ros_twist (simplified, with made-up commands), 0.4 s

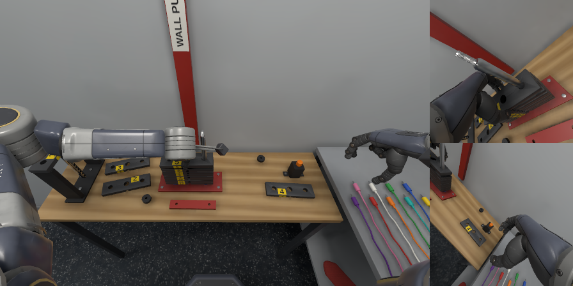R 373 -366 1050, 0 1 -100, 96 27 0, 62, tips 15 8 124, 23 85 126, 6 86 125, -10 40 66, -22 39 59. L 495 96 919, 1 17 -99, -100 -1 -1, 49, tips 14 -15 124, 24 -79 125, 6 -79 126, -10 -43 56, -22 -42 51. Base. Head 0 48. Camera 114 -1 1420, 67 0 -74, 0 -100 0

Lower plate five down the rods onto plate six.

right_twist: {linear: {x: 0.000, y: 0.000, z: 0.000}, angular: {x: 0.00, y: 0.00, z: 0.00}}
right_gripper: {position: 0.063}
right_thumb: {thumb_x: 0.000, thumb_y: 0.000, thumb_z: 0.000}
right_index: {index_x: 0.000, index_y: 0.000, index_z: 0.000}
right_middle: {middle_x: 0.000, middle_y: 0.000, middle_z: 0.000}
right_ring: {ring_x: 0.000, ring_y: 0.000, ring_z: 0.000}
right_little: {little_x: 0.000, little_y: 0.000, little_z: 0.000}
left_twist: {linear: {x: -0.002, y: -0.001, z: -0.023}, angular: {x: 0.00, y: 0.00, z: 0.00}}
left_gripper: {position: 0.034}
left_thumb: {thumb_x: 0.000, thumb_y: 0.000, thumb_z: 0.000}
left_index: {index_x: 0.000, index_y: 0.000, index_z: 0.000}
left_middle: {middle_x: 0.000, middle_y: 0.000, middle_z: 0.000}
left_ring: {ring_x: 0.000, ring_y: 0.000, ring_z: 0.000}
left_little: {little_x: 0.000, little_y: 0.000, little_z: 0.000}
cmd_vel: {linear: {x: 0.000, y: 0.000}, angular: {z: 0.000}}
head: {pan: 0.00, tilt: 0.00}
